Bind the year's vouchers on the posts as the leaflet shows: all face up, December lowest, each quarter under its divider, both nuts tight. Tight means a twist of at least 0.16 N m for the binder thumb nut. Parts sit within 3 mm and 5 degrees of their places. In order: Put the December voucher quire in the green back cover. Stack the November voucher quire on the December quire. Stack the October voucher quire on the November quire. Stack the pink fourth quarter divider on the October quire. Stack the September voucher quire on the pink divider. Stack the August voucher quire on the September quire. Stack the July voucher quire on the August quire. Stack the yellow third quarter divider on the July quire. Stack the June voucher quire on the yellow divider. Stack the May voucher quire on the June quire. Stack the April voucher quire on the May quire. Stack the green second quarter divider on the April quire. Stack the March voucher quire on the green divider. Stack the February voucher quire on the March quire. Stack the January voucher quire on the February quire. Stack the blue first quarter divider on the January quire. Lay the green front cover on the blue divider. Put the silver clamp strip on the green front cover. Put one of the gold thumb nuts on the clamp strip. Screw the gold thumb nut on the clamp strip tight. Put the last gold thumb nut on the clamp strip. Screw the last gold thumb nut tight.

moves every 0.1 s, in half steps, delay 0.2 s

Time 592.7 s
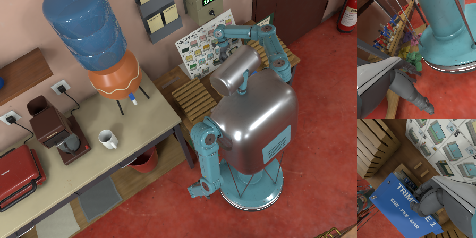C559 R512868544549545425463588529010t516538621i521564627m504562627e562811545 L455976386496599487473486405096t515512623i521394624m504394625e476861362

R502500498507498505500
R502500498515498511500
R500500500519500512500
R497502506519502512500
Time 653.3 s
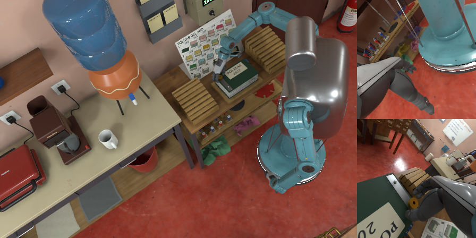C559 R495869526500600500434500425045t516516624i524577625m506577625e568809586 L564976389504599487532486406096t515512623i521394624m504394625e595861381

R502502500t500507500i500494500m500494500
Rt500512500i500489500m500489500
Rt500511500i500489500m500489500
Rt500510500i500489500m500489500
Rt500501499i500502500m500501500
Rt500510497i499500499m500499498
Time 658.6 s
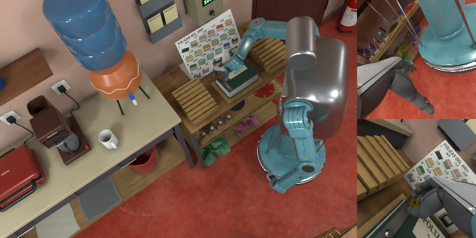C559 R496869526500600500427500569027t515526624i524567625m506568625e555821570 L564976389504599487532486406096t515512623i521394624m504394625e595861382

hold
hold
hold
R500500500500498500500
R500502500500486496500
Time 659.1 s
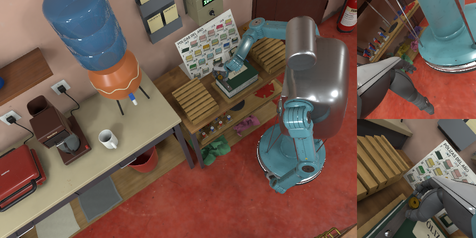C559 R496869526500600500427500569046t515516624i524577625m506577625e555821570 L564976389504599487532486406096t515512623i521394624m504394625e595861382

R498502500499472492500
R498502500499466488500e508482519
R496502500499466488500
R496504500499466490500
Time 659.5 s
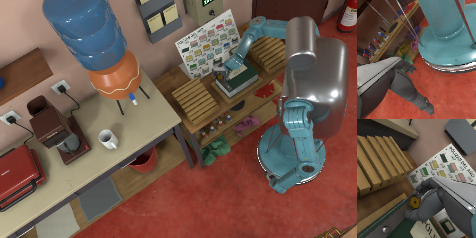C559 R496869526504600500419503558046t515516624i524577625m506577625e556820571 L564976389504599487532486406096t515512623i521394624m504394625e595861382

R498504500499464490500
R498506500499464488500
R498506498499464488500m501502501
R498508498497464488500
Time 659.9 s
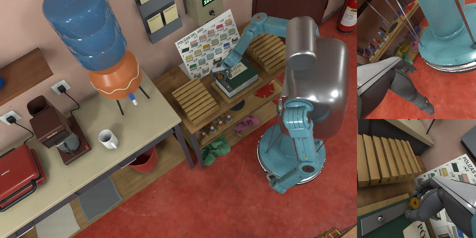C559 R495869526511599502407510536045t515516624i524577625m506576624e558817575 L564976389504599487532486406096t515512623i521394624m504394625e595861381

R500510498497464488500m501504502
R500510498499466488500e501488506
R500512498499466486500m501506503e496488502
R500514498497464486500m501508503e496492500
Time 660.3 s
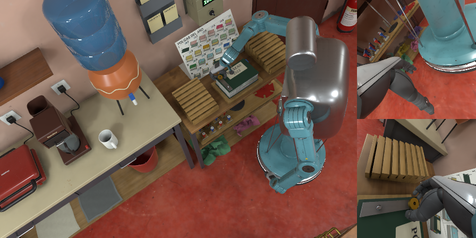C559 R495869526518598505402517511044t515516624i524577625m506573624e559815577 L564976389504599487532486406096t515512623i521394624m504394625e595861381

R500512498497464486500m501507502
R502514496499464486500
R501514494499464486500m501509503
R503516494499464486500m501511504
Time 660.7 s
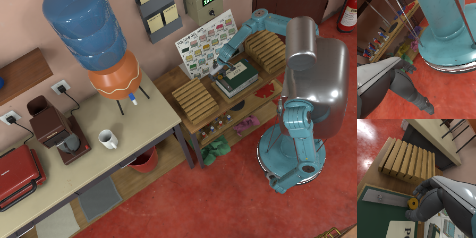C559 R494870527524597510404525486044t515516624i524577625m506573623e558812577 L564976389504599487532486406096t515512623i521394624m504394625e595861381

R504516496499464486500m502513504
R502518496499464484500m502514504
R496520496499466484500m502516505
R466518497499476488500m502518505
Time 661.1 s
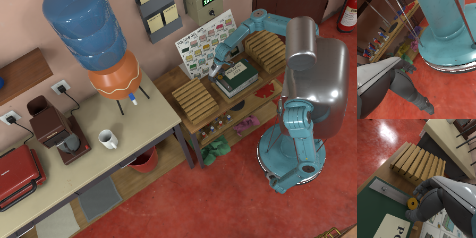C559 R494870527527595517413532462043t515516624i524577625m506571623e556811576 L564976389504599487532486406096t515512623i521394624m504394625e595861381

R442518497499486492500m502522506
R459508494t500502500m500504500
R503498488t501504500m499492498
R526498494m499490497
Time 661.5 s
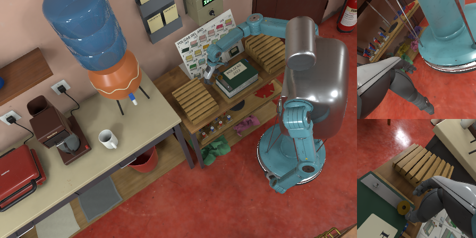C559 R486873527531593520423537449053t515514624i524577625m508588628e550812569 L564976389504599487532486406096t515512623i521394624m504394625e595861381

R528500495m499494499
R525502490t505498501
R522502482t508497501
R518502474t511496502e498496498
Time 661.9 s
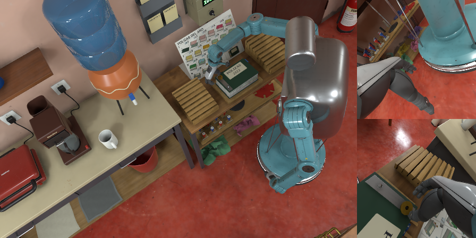C559 R489872526530593521423537449043t508519623i524577625m506578625e551812570 L564976389504599487532486406096t515512623i521394624m504394625e595861381

R513502467t515497501
R505500463t519499501
R501502464t522502501
R510498459492498505500t525507502
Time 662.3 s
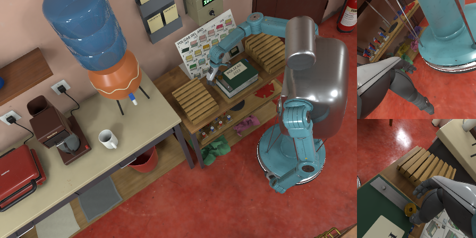C559 R491872523530593521423537448051t501512623i524577625m506578626e551811570 L564976390504599487532486406096t515512623i521394624m504394625e595861381

R524494458487492513500t528512502
R536496477484486518500t531517501
R544500500482484520500t533520501
R532498517480486522500t529524498
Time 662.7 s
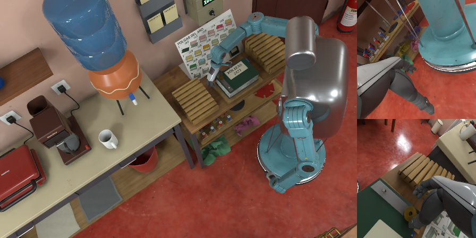C559 R492870520524595518424530442059t500504622i524577625m506578626e552811571 L564976390504599487532486406096t515512623i521394624m504394625e595861381

R511492537482486522500t497505500
R499494536482484522500t488495501
R495494529482484520500t486493502
R495496516489490511500t490496500
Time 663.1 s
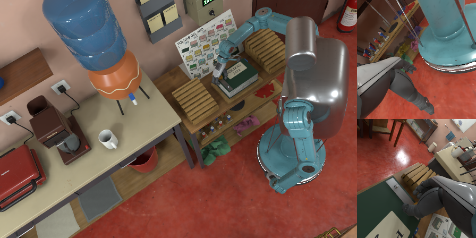C559 R496870523507600506429510430040t528522624i524577625m506578626e564814581 L564976389504599487532486406096t515512623i521394624m504394625e595861381

hold
Rt497499500
R500500500500500500500
hold
